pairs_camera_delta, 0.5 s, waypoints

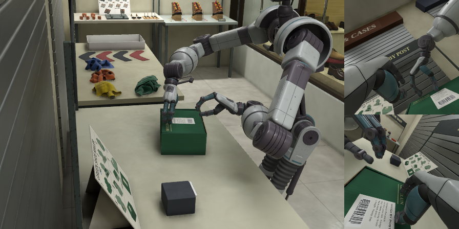R -10 20 2085, -6 97 24, -20 23 -95, 62, tips 18 17 153, 30 99 154, 6 99 154. L 138 -20 2007, -88 45 15, 47 81 36, 16, tips 22 -39 153, 30 -76 155, 6 -76 154. Base. Camera 945, 3 -93 -38

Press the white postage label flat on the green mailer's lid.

R: position x=+24 y=+7 z=+5 rotation rx=-0.8 ry=+0.4 rz=-0.4 grip=+4 thumb thumb_x=+11 thumb_y=-4 thumb_z=+1 index index_x=+0 index_y=+0 index_z=+0 middle middle_x=+0 middle_y=+0 middle_z=+0 | L: position x=-1 y=-3 z=-16 rotation rx=+0.0 ry=-0.2 rz=+0.0 grip=+1 thumb thumb_x=+0 thumb_y=+0 thumb_z=+0 index index_x=+0 index_y=+1 index_z=+0 middle middle_x=+0 middle_y=+0 middle_z=+0
